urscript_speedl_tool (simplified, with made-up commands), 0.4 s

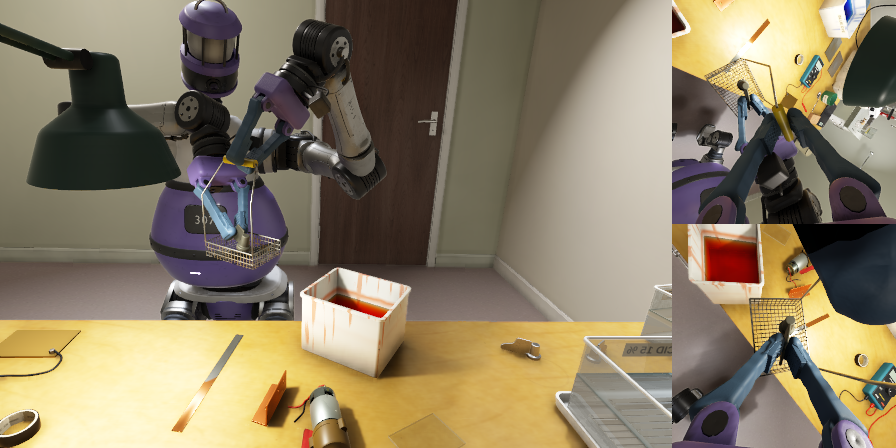R -153 206 586, 34 80 -49, -73 -10 -68, 2. L -133 90 571, -52 78 -34, -38 -57 -73, 10. Camera 386, 1 31 95, 100 -4 0

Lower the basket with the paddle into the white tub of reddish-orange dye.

right: speedl(in_tool([-0.002, 0.001, 0.032, 0.00, 0.00, 0.00]), a=5)
right: rq_move(212)
left: speedl(in_tool([0.000, 0.000, 0.000, 0.00, 0.00, 0.00]), a=5)
left: rq_move(255)
